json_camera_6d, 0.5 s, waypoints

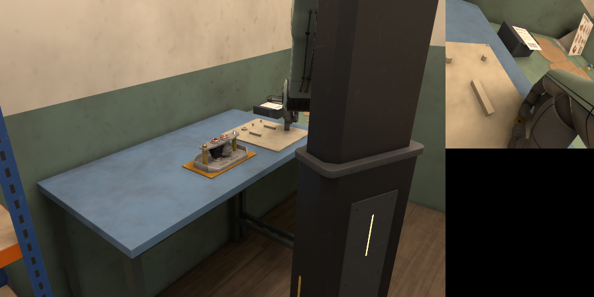R 292 -87 1659, 2 91 41, 18 -40 90, 4, tips 22 39 128, 24 70 129, 8 52 86, -13 48 76. Base. Camera 593, -2 -91 -40
{"arm": {"position": [0.292, -0.087, 1.659], "rotation": [-0.983, -0.053, 0.175, 0.182, -0.403, 0.897], "gripper": 0.004, "thumb": [0.022, 0.039, 0.128], "index": [0.024, 0.070, 0.129], "middle": [0.008, 0.052, 0.086], "ring": [-0.013, 0.048, 0.076]}, "base": [0.000, 0.000, 0.000]}

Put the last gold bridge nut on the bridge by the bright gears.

{"arm": {"position": [0.290, -0.103, 1.650], "rotation": [-0.986, -0.045, 0.160, 0.164, -0.403, 0.900], "gripper": 0.000, "thumb": [0.023, 0.044, 0.126], "index": [0.026, 0.065, 0.128], "middle": [0.008, 0.053, 0.078], "ring": [-0.013, 0.049, 0.071]}, "base": [0.000, 0.000, 0.000]}
